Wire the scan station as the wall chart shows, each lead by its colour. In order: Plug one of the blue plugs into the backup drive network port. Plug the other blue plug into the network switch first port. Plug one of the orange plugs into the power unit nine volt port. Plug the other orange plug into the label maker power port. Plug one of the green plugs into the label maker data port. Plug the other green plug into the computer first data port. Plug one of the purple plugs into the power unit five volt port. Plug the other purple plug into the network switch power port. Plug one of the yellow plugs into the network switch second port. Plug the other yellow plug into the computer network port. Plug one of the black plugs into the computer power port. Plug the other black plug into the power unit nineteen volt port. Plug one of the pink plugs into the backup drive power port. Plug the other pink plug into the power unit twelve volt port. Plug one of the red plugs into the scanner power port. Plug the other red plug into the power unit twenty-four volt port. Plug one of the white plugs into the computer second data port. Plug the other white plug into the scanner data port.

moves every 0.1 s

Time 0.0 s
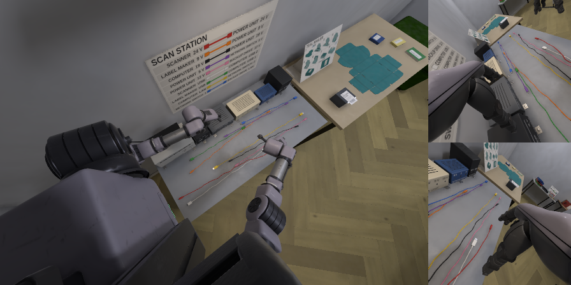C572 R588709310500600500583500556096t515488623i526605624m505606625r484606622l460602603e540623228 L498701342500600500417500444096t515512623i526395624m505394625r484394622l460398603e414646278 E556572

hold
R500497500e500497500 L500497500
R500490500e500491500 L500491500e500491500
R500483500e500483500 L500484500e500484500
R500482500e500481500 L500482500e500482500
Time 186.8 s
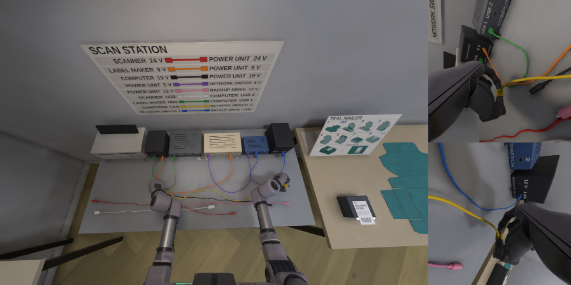C566 R603717275571561464521530593004t515532608i522558610m505545563r488543556l472540551e557654195 L418721268450585483505483402003t515466608i522440609m505455563r488457555l472460551e453651177 E500566

R486493528485484516500 L525498501495527490500
R490495525491479519500 L529498500498528491500
R492497521494478520500 L530498500500529492500
R492498518495478521500 L530497503503529493500
R492499517495477520500 L530496506505528494500
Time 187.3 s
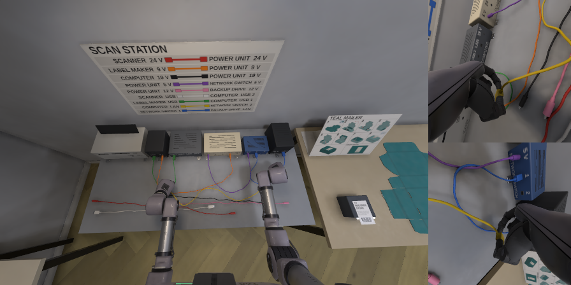C566 R597716288560576475477547586004t514533608i522558610m505545563r488543556l472540551e562655203 L433720269459591503455482413003t515466608i522440609m505455563r488457555l472460551e455649173 E500566

R492499518496475517500 L530496514508528496500
R492499519499473515500 L530497524510528497500
R492500519502473513500 L528497534512527498500
R492500519505472511500 L527497541514527498500
R492500517509473510500 L525497547516525498500
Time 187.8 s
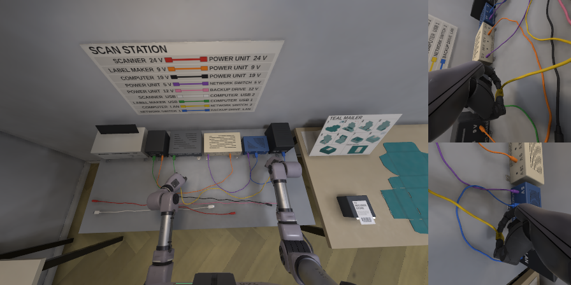C566 R592716298546589500431536563004t514533608i522559610m505545563r488543556l472540551e573653208 L449718284473589537418498443003t515466608i522440609m505455563r488457555l472460551e455651179 E500566

R492500517512474509500 L524497549517524498500
R493500516516475509500 L522498548516521497500
R494501516518477510500 L517498543514517497500
R494502514520479511500 L512498534511513497500
R495501514521481512500 L509499524508509498500
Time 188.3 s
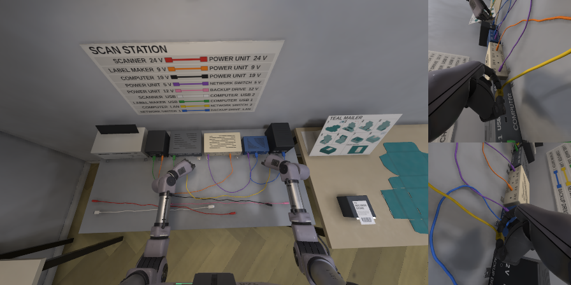C566 R587716307526589537407513536004t514533608i522559610m505545563r488543556l472540551e584650207 L460716306491577563404512473003t515466608i522440609m505455563r488457555l472460551e448654196 E500566

R496501512520485512500 L505500513504505498500
R497501510518488511500 Lt504481489i498520486
R498501508514492509500 Lt504485493i499516490m500499498r500499499l500499499
R499501505510495507500 Lt503490495i499512493
R500500503506498504500t506522487i498478483 Lm500500499
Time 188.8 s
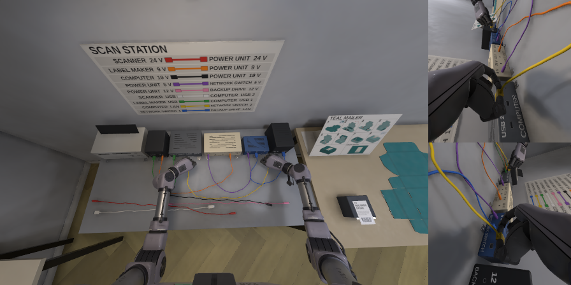C566 R584715315499575567402487514004t514533608i522558610m505545563r488543556l472540551e593647210 L462716311497574567403515480004t515466608i522440609m505454561r488456555l472459550e446655200 E500566

Rt505518491i499482487m500501499r500501499l500501499 Lm500500501
Rt504513494i499486491m500501498
Rt503511495i499488492 Lm500500501r500501501l500501501
Rm500499500
hold
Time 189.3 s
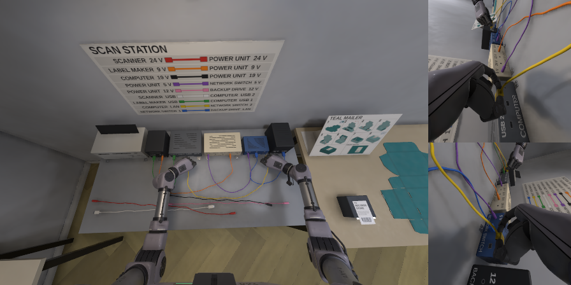C566 R584715315498573568402485513004t515532608i522558610m505546561r488544555l472541550e593646210 L462716311497574567403515480004t515467608i522440609m505454562r488457555l472459550e446655200 E500566

hold
R500507500499499500500 L499509502500502500500
R501513500499498500500 L499518504500503500500
R500518502500497501500 L499521507500504500500
R501518504500497501500 L500519508500503499500t502487494i499514491
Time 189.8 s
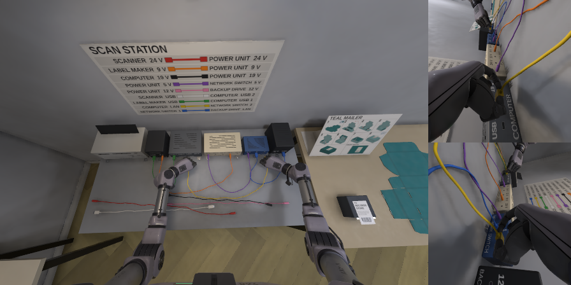C566 R584720315496574568402485511004t515532608i522558610m505545562r488544555l472541550e592646214 L461722312499574568403515483004t515467608i522440609m505454562r488457556l472460551e444655204 E500566

R501516505499497501500 L500514509500503499500t502490496i499512493
R500513507m500500501r500500501l500499501 L499508510
R499508507500498500500 Lt502487494i499514491
R499505506 L500501502t502490496i499512493
R500502504
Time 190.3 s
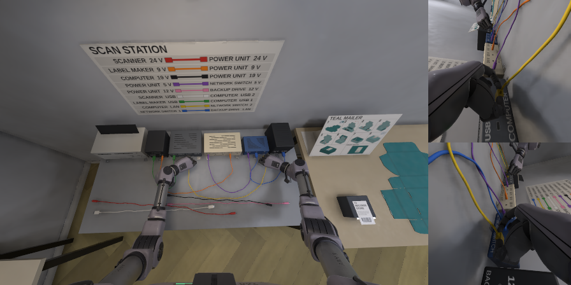C566 R583726318493574567402484507004t515532608i522558610m505545563r488544556l472540551e590645225 L461726315502574568402516486004t515467608i522441609m505454562r488457556l472460551e443654211 E500566

hold
hold
hold
R501499500499501500500
L501500501
R501499504 L501500504
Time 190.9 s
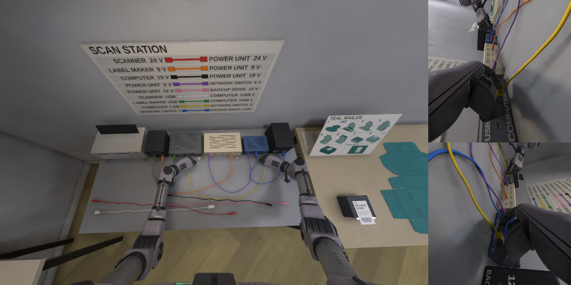C566 R584726318493574567402484508004t515532608i522558610m505545563r488544556l472540551e590645225 L461726315502574568402516486004t515467608i522441609m505454562r488457556l472460551e443654211 E500566

R500499508 L500500507
R500499509 L499499508
R500500506 L499499506
R501500503 L500500504t502488495i499513492
R500499504 L500499505t502486493i499515490
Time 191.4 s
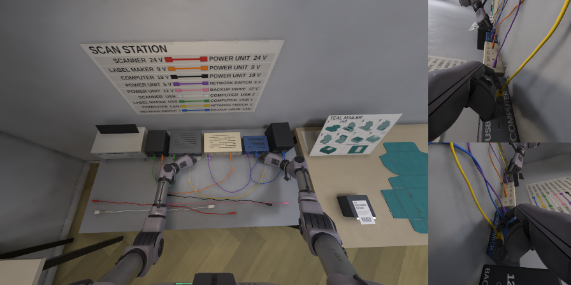C566 R584725321493574566402484508004t515532608i522558610m505545563r488544556l472540551e589644229 L461726318502574567402516486004t515467608i522441609m505454562r488457556l472460551e443654214 E500566

R500499505t503512495i499487492 L500498506t503483492i499517489
R500498506t503515494i499485490 L500498507t503481490i498519486
Rt504517492i499483488 Lt503478489i498521485
Rt504520490i499481486 Lt504476487i498523483
Rt504522488i499479484
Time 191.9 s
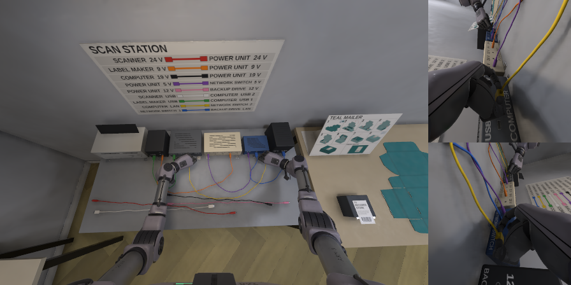C566 R584725322493575566402484508004t516532608i522558609m505545563r488544556l472540551e589643230 L461726319502574567402516486004t515467608i522441609m505454562r488457556l472460551e443654215 E500566

Rt504524487i498477482
hold
R501498507 L500498507
R500498510 L500497510
R500497513 L499496512
R500497513 L499496514
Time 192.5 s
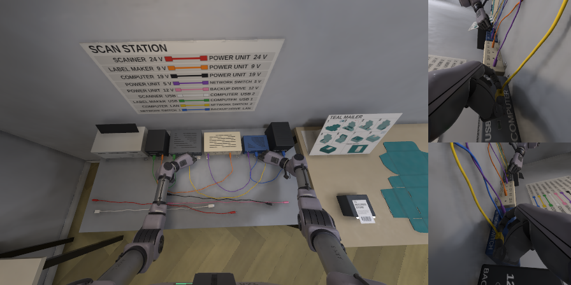C566 R584725323493575566402484508004t515532608i522558609m505545563r488544556l472540551e588643233 L461726320502574567402516486004t515467608i522441609m505454562r488457556l472460551e443653216 E500566

R500496515 L499495516
R500495517 L499495518
L499494517
Rt504524486i498477484
hold
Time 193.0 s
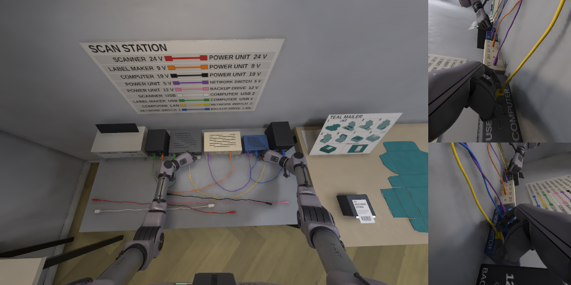C566 R583725325493575566402484508004t516532608i522558609m505545563r488544556l472540551e588642235 L461725321502575567402516486004t516467608i522441609m505454562r488457556l472460551e443653218 E500566

L499495513
hold
R501496509 L500496510
R501497507 L500497507
R501498504 L500498504
R500499502t503519490i499482488 L500499502t502482491i498518488
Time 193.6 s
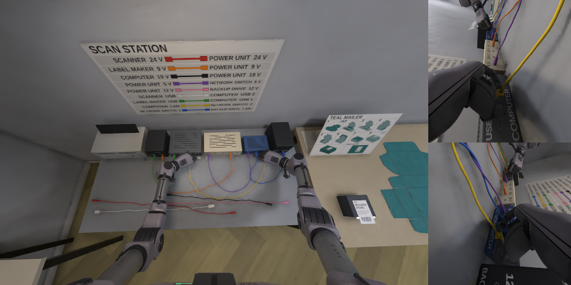C566 R583725324493575566402484508004t516532608i522558610m505545563r488544556l472540551e588642234 L461725321502574567402516486004t516467608i522441609m505454562r488457556l472460551e443653217 E500566

Rt501507497i500493496 Lt501493497i500507496
R500499503t500499500i500499500 L500499503t500501500i500499500
Ri500501500
Rt500499500i500501500 Lt500501500i500499500
Rt500499500i500501500 L501499503t500501500i500499500
R500499501t500497500i500503500 Lt500502500i500498500
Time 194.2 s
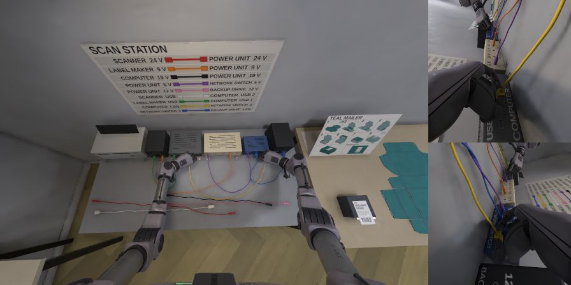C566 R583725325493574567402484508007t516530608i522560610m505545563r488544556l472540551e588643233 L461725321502574568402516486007t516469608i522439609m505454562r488457556l472460551e443653217 E500566

R501495499t500497500 L500494499
R501489496 L500488495i500499500
R501482490t500501500i500501500m500499505r500498504l500498504 L501482489m500500501r500500501l500500501
R500478485m500498507r500499505l501498505 L501478484i500499500m500501505r500501505l500501504
R501477481m500498507r500499505l501498505 L501477480m500501506l500501504
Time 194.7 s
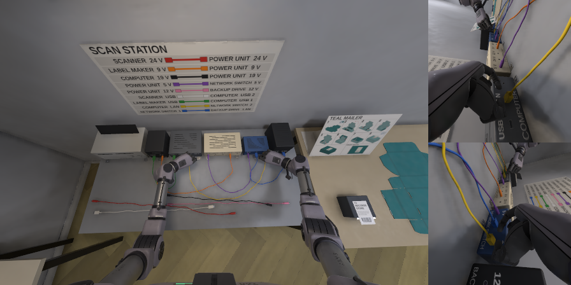C566 R584719321494575566402485508009t516529608i522563610m505543567r488542559l473538554e591645223 L461718318502574567402516486010t515471608i522437609m505455564r488458557l472460552e444654210 E500566

R500479480m500500506r500499505l500499504 L501479479m500500506r500501505l500501505
R500483482m500501504r500499504l500500503 L501484481m500500506r500501505l500501504
R500489486m500501503r500498504l500500502 L500489486m500501505r500501505l500501504
R500494494 L500494493m500501504
R500498498l500500501 L500498498r500501502
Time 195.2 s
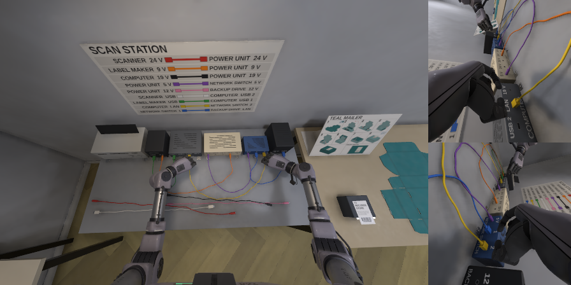C566 R584711314494574566402485508009t516529608i522563610m505543574r489540566l473537559e596645210 L462711309502574567402516485009t515471608i522437609m505456573r489459565l473462559e444655199 E500566

hold
hold
hold
hold
R500500496499505500500t500499500i500501499 L495500498498496501500i500499500
R500501492497511500500 L490500495495491502500
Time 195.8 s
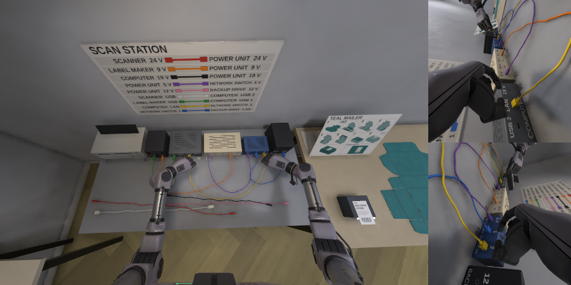C566 R584711314494574567402484508009t516529608i522563610m505543574r489540566l473538560e596645208 L461711309501574567402515485009t515471608i522437609m505456574r489460566l473462559e445655198 E500566

R499502486496517501500i500501500 L484501491493485503500
R498502484495522501500 L480501489491480503500
R499501480494527502500 L476501487489476503500
R499501478494529502500 L473501486488474503500
R499501477495530503500 L471501485488473503500
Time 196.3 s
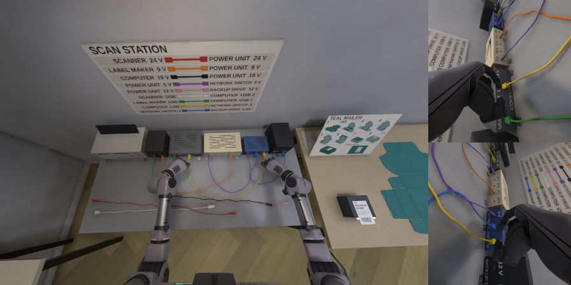C566 R585712304517581556414485549010t516528608i522564610m505543574r489540566l473538560e588648192 L449712303476584549414505450010t515471608i522436609m505456574r489460566l473462559e451654192 E500566

R498501477496531503500 L471501485488472502500
R499501476496531503500 L470501484489471501500
R499501475496532503500 L469501484490471501500
R499502474497531503500 L469501482491471503500
R499502473498532503500 L469502481493470504500
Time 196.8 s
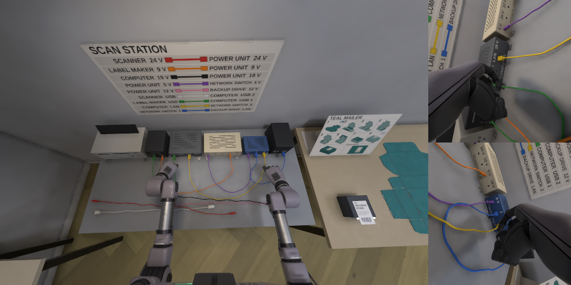C566 R585712292534586537448485584010t516528608i522564610m505543574r489540566l473538560e568651178 L435713295460590519444493418010t515471608i522436609m505456574r489460566l473462559e453653189 E500566

R499502471498532502500 L468502477495470506500
R498502470499531502500 L468503475497471509500
R498503467499531501500 L469502472500471511500
R499503464499531499500 L474503470503473512500
R499504457499529494500 L480504463507476513500
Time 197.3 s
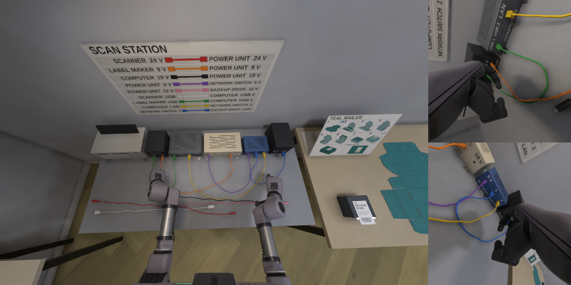C566 R585714276544589512500486599010t516528608i522564610m505543574r489540566l473538560e555648169 L418713281447584491493485401010t515471608i522436609m505456574r489460566l473462559e453652184 E500566

R498505451498528489500 L488504458512480513500
R497507451497523487500 L501506458516490509500
R498510456496519487500 L512510463517500505500
R499514468496513490500 L514515474513504502500
R499515482497508494500 L509518486507503500500
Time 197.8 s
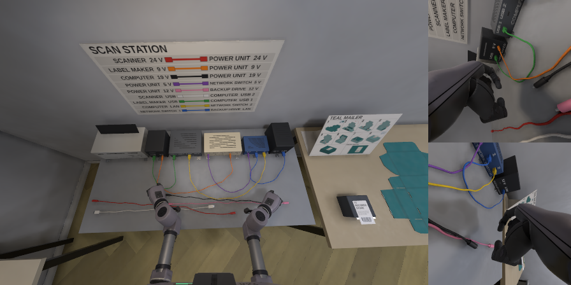C566 R584718250560579486539487591010t516528608i522564610m505543574r489540566l473538560e544645164 L417717261436577499514510402010t515471608i522436609m505456574r489460566l473462559e453646166 E500566

R500511494 L504513496503502500500
L501506499501501500500
hold
hold
hold
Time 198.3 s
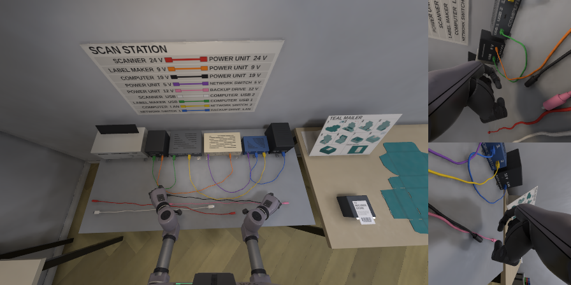C566 R584720249562577483542487590010t516528608i522564610m505543574r489540566l473538560e544645165 L418720261436577502513513402010t515471608i522436609m505456574r489460566l473462559e451646165 E500566

hold
hold
R500507500500499500500 L504505501500501500500t500497500i500503500
R500514500500498500500 L509510502500502500500t501495498i500504498m500500499r500500499
R501519499500498500500 L513515504500502500500t500499500i500501500m500500501r500499500
R501520499500498500500 L514518504500502500500t500500499i500501500m500500501r500499500
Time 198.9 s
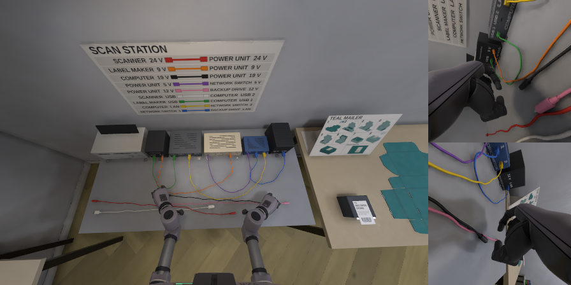C566 R584725248562577484540487591010t516528608i522564610m505543574r489540566l473538560e546646166 L421724261436577503511513401005t516467607i522439608m505456574r489460566l473462559e452647167 E500566

R501519500 L511519504500502500500t501494497i500507497m500500498r500500498l500500499
R500516500500499500500 L508518502500502500500t500501501i500500501m500500499r500501500l500501500
R500512500 L505515502t500498500i500502500
R500509499t500502500i500498500 L504513501500501500500t499503502i500497502m500500501r500500501
R499505495i500498499 L502510500i500498501m500500501
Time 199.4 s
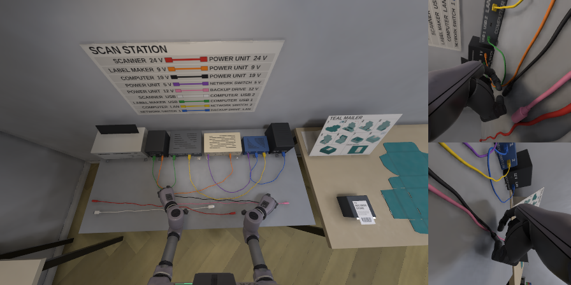C566 R585732248563577485538487591010t516529608i522564610m505543574r489540566l473538560e548648170 L425732263436577505508513401002t516466607i522441609m505456574r489460566l473463559e452649172 E500566

R498502490t501509497i500492496m500500498r500501498l500500498 L501507500t499503501i500497501
R497500487t500502500i500498500m500500501r500501500l500499500
R498500489t500504498i499496498m500500499r500500499l500500499 Lt500502500i500497501
R499500494t499497501i500502502m500500501r500500501l500500501 L503502499
R500500499 L507503499i500497502
